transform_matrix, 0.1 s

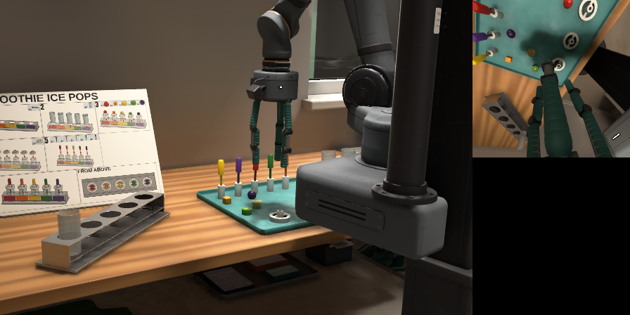R 427 -51 142, 0 1 -100, -54 -84 -1, 61. Base. Camera -497 865 445, 73 -64 -23, -65 -76 2
matrix: 0.840 -0.542 -0.003 0.427 -0.542 -0.840 0.011 -0.051 -0.009 -0.008 -1.000 0.142; gripper: 0.061
base: 0.000 0.000 0.000

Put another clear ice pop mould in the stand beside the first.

matrix: 0.904 -0.428 -0.008 0.420 -0.428 -0.904 0.008 -0.115 -0.011 -0.004 -1.000 0.139
